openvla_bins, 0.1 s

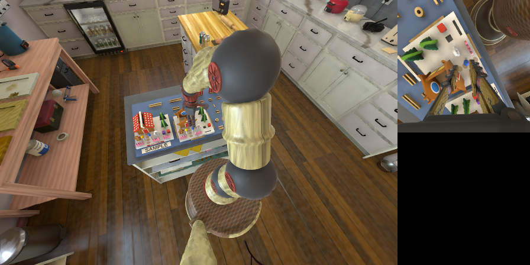R -39 -66 842, 0 51 86, -19 84 -50, 28. Base. Camera 836, 0 -50 -87

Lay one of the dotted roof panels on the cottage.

129 110 131 129 125 124 42 128 128 128
